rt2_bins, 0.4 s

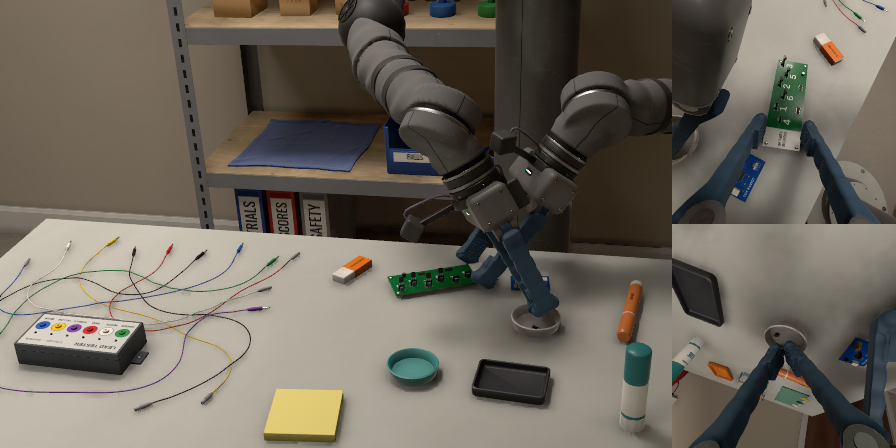R 694 54 33, 15 50 -85, -88 -32 -34, 2. L 590 -34 20, 27 -56 -78, -90 -44 0, 48. Camera 1670 95 644, -85 -26 -46, -25 97 -7

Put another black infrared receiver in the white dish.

0 127 127 134 127 129 128 221 128 128 128 128 128 128 176
